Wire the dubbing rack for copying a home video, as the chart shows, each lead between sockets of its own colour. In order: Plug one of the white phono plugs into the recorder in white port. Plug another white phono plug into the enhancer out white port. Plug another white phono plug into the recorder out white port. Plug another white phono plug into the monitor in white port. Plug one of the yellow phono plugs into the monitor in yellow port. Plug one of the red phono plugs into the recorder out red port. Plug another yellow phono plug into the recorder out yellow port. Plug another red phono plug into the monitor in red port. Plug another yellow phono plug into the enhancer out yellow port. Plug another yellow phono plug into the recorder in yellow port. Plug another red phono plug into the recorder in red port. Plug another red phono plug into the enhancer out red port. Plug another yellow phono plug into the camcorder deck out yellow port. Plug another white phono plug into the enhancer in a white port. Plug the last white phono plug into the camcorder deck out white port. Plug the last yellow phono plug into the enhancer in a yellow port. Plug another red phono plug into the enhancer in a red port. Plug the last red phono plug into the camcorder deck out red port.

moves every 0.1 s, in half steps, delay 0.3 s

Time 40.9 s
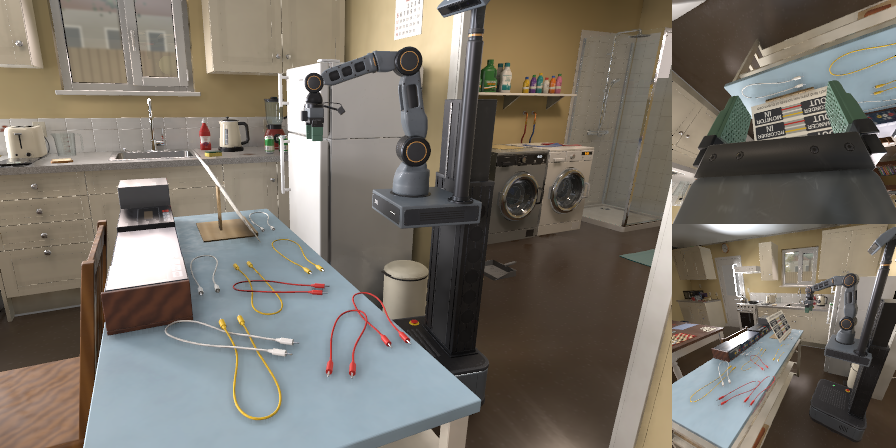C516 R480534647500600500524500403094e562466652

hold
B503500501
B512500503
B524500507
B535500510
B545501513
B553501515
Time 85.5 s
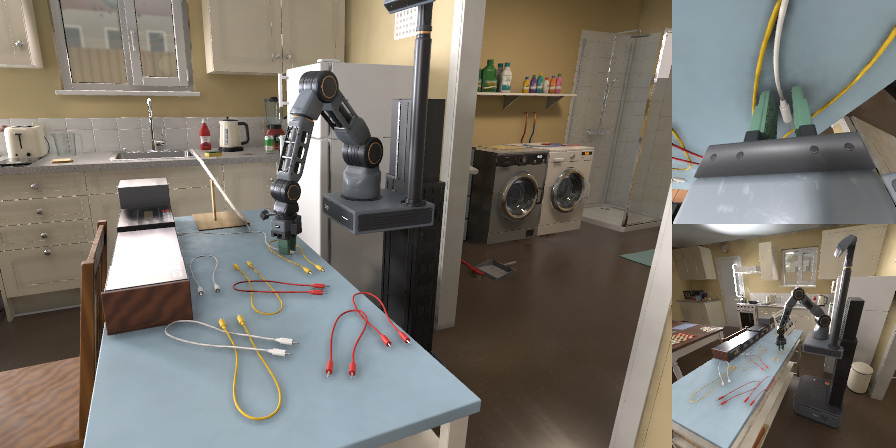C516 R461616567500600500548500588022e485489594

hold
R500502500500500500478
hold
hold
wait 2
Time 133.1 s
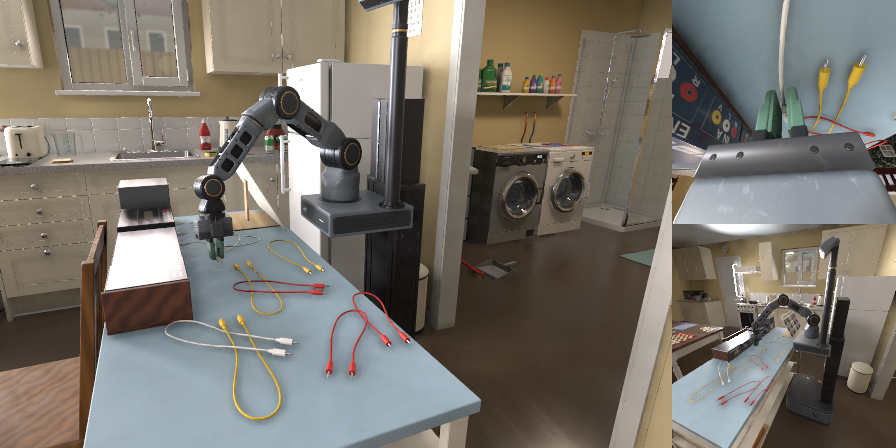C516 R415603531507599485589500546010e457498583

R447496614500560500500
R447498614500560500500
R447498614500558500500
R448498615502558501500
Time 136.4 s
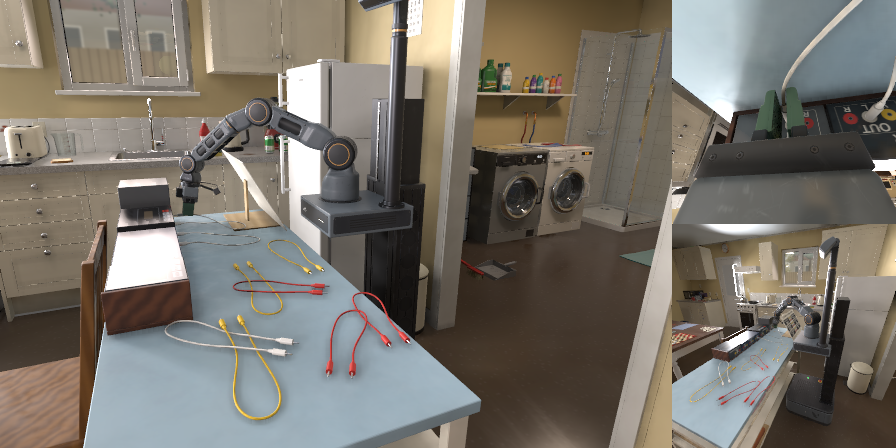C516 R357606644485599494539500408010e434509638

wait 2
R498500499
R495500497
R491500495
R491500495
R490500497
R490500497
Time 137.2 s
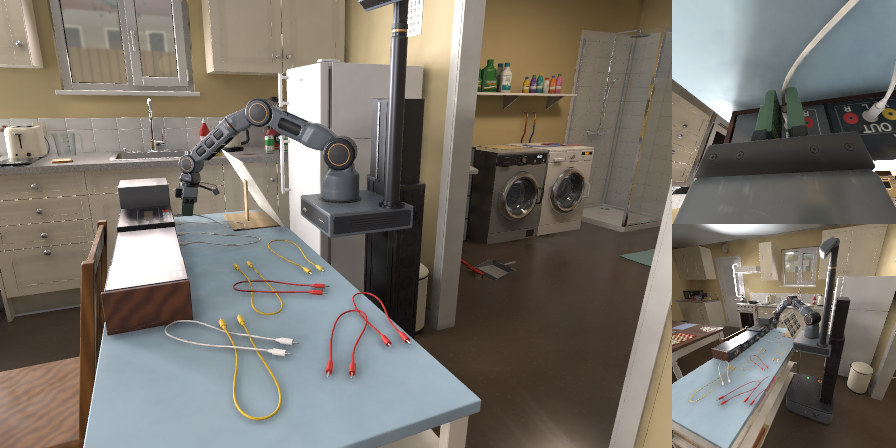C516 R356606643485599494539500408010e434510638

R488500496
R488498493
R488498493
R486498493498500504500
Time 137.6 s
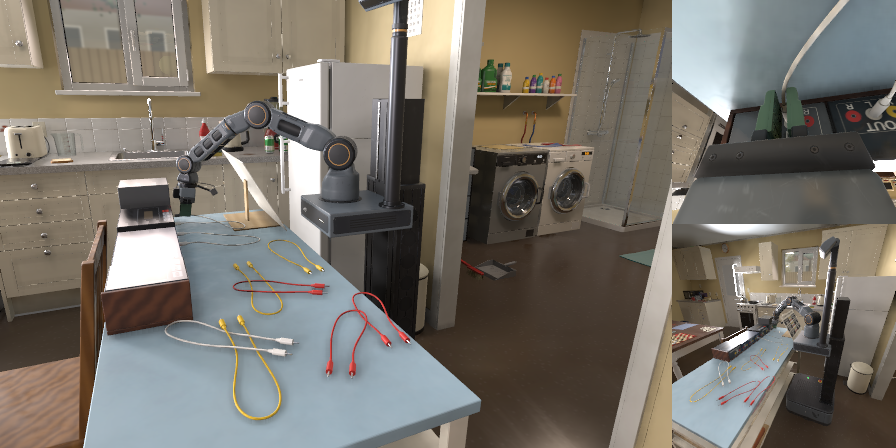C516 R354607643485599494539500408010e433512638

R487498495
R483498493
R483496493500500504500
hold
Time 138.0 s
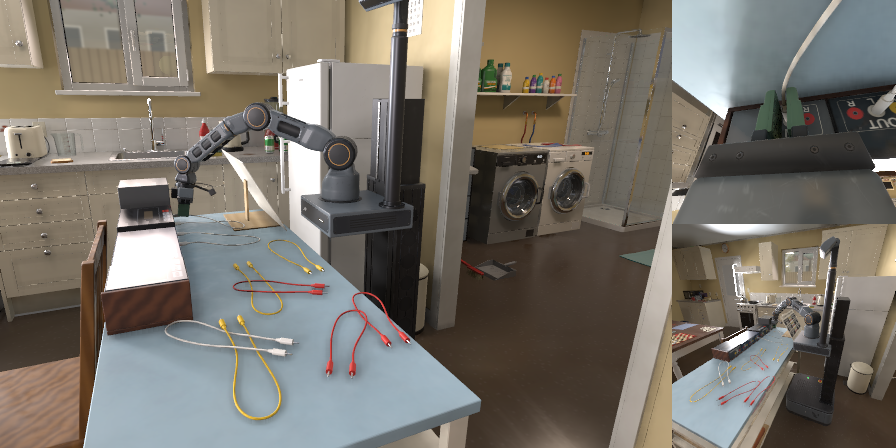C516 R353607642485599493539499408010e432514637

hold
R496496498
R500496500
R502496501
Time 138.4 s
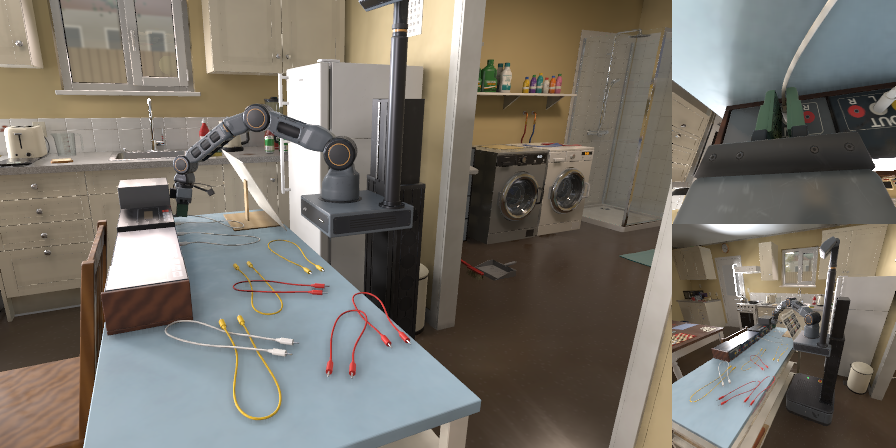C516 R352607642485599493539500408010e432514637

hold
hold
R500500500500500500500
hold
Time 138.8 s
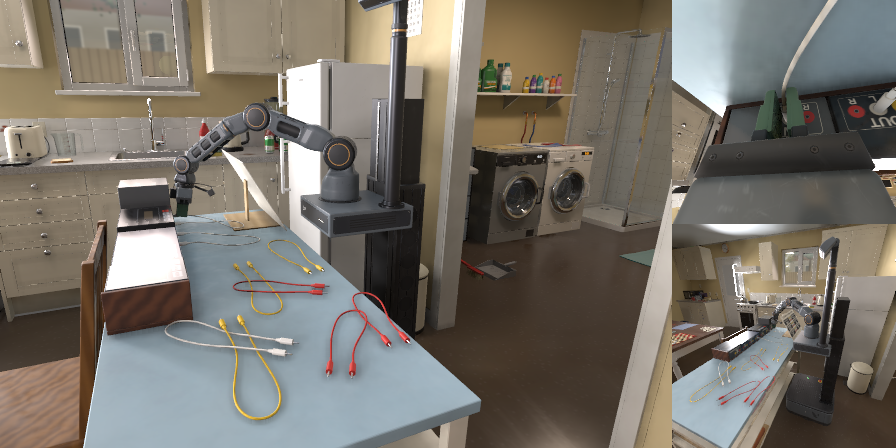C516 R352607642484598493539500408010e432513637

hold
hold
R500500500500500500510
R500500500500500500506
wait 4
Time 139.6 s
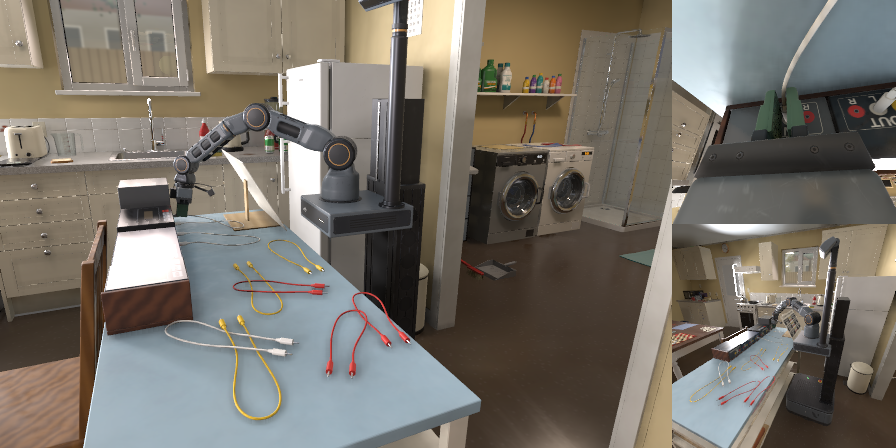C516 R352607642484598493539500408010e432514637

hold
hold
hold
hold
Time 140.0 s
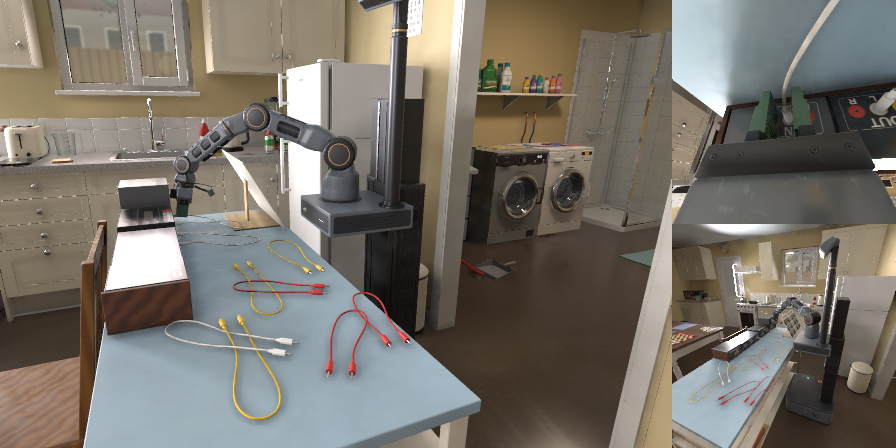C516 R352607642484598493539500408016e432514637

R508472502
R522448498499502502505
R544456471499514502500
R564482439500524500500
R573498417500530500500
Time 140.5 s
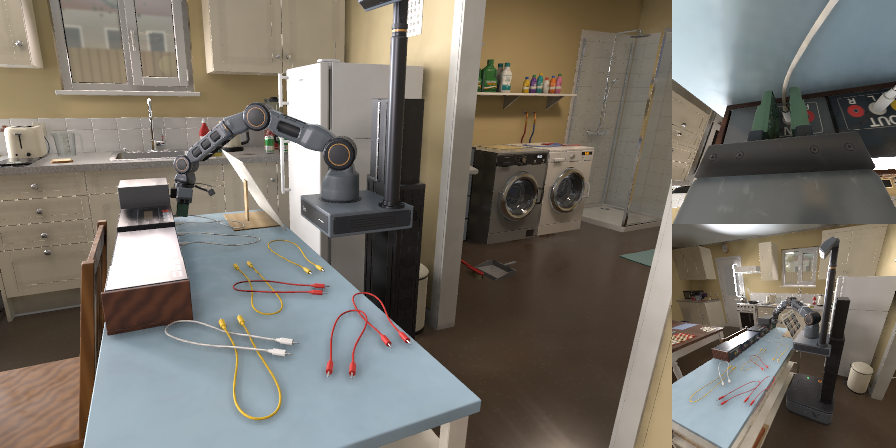C516 R354601642483598493538500408016e434508637

R579500406500536500500
R576500402498538499500
R576502400499540497500
R576502400499540497500
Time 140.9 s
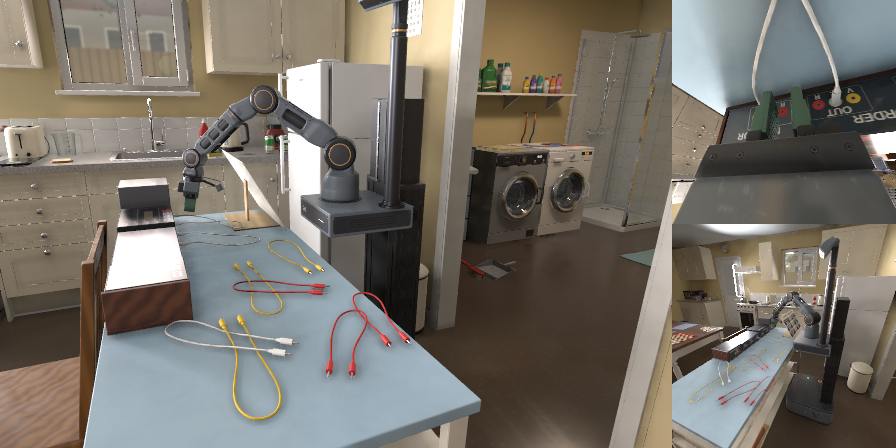C516 R367599629481598497520500402021e443494628

R573500400498538499500
R574500399498538499500
R576502398499540497500
R573502400499540497500
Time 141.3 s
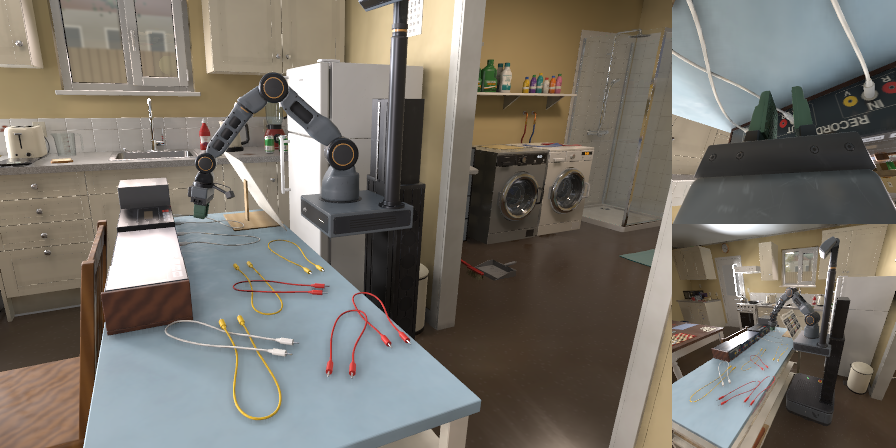C516 R384599607482598502491500400021e450487616

R573502400498540499500
R576502400500540500500
R576502398500540500500
R575500401498540499500
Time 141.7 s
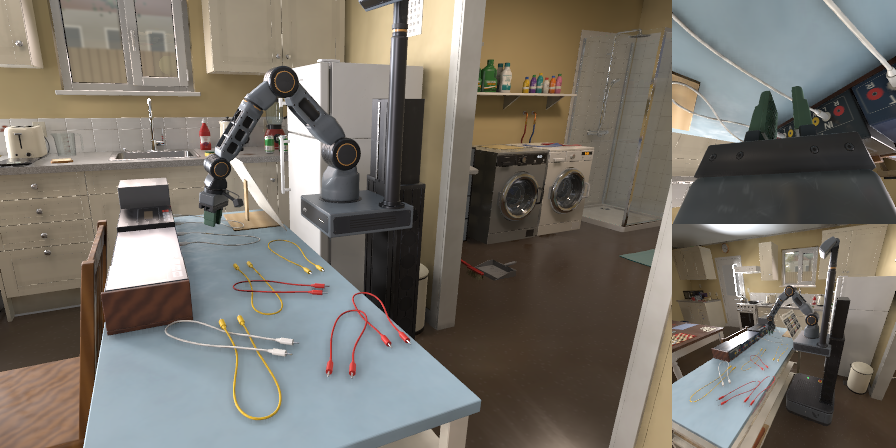C516 R400599585484598507463500407021e458485604

R576502400496540498500
R576502400499540497500
R576502398499540497500
R575502401498538499500
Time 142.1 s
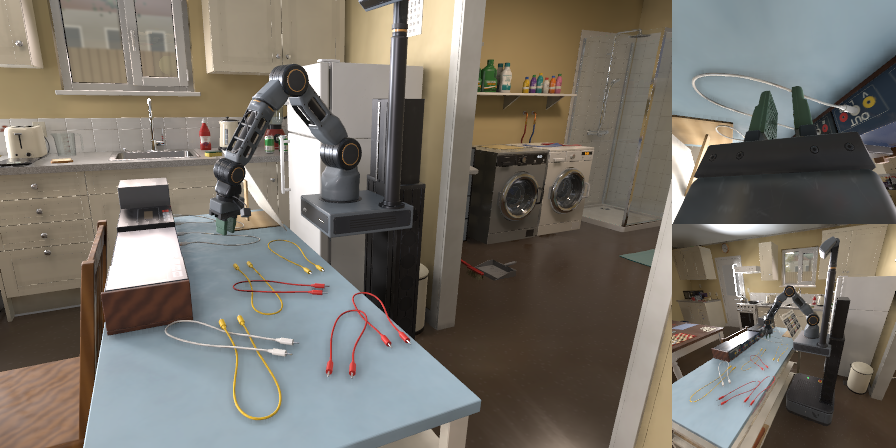C516 R417600564486598511437500422021e465485592

R570502406498536499500
R555500425498530499500
R538500450498520499500
R518500474498510499500
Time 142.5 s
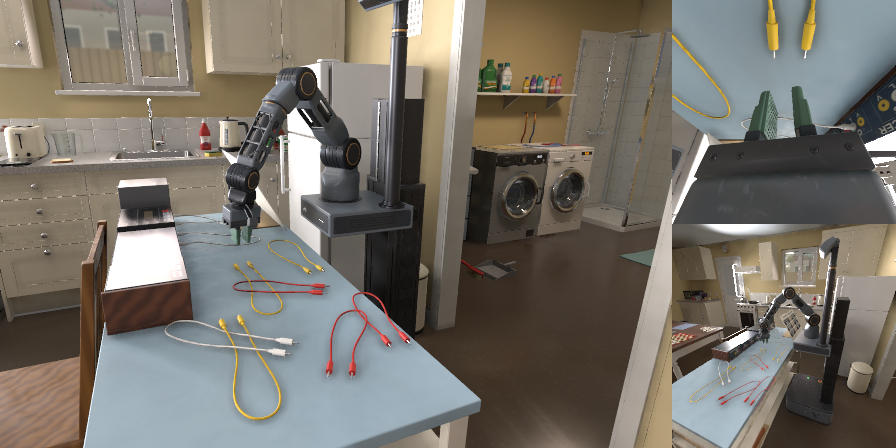C516 R434600542490598514418500443021e472489581

R507502488498504499500
hold
hold
R500500500
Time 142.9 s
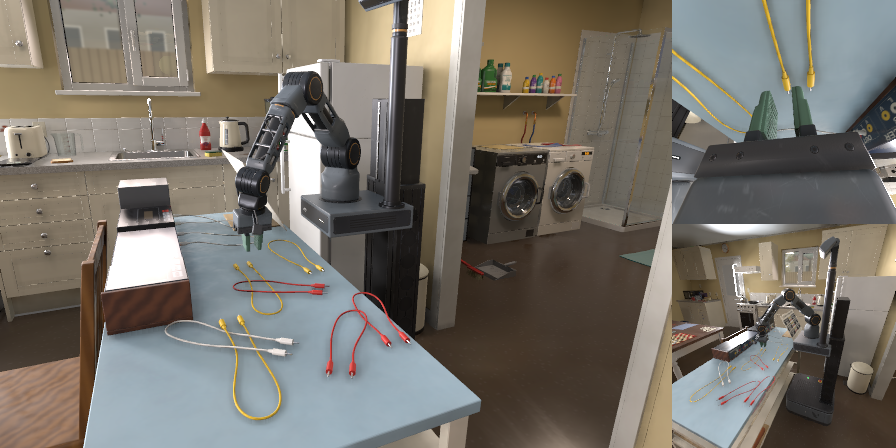C516 R441600533492599515411500454021e474491577

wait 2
R493498512
R489498521
R491498518
R497500510
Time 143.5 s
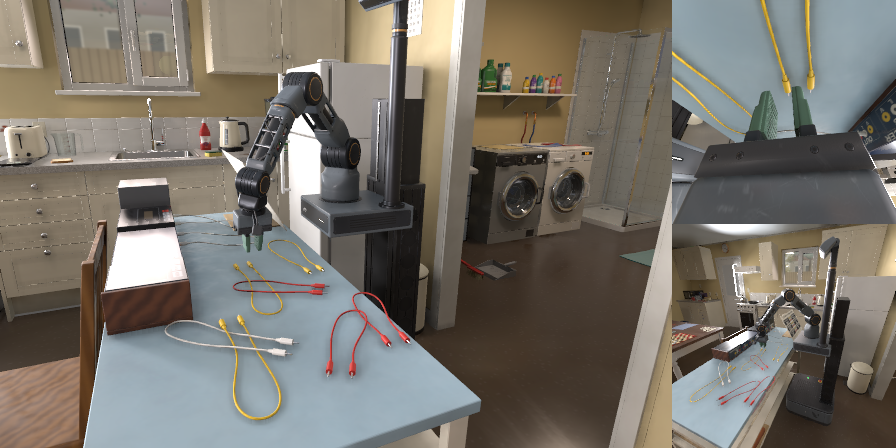C516 R441600534492599514411500454021e474491578

hold
R499500502
hold
hold
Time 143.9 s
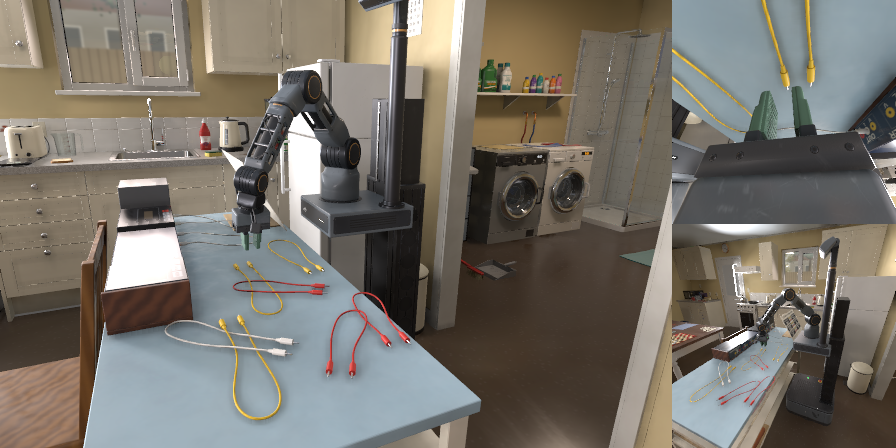C516 R440600536492599514411500455021e474490579

hold
R504526493
R504552488
R503560490
R503550495
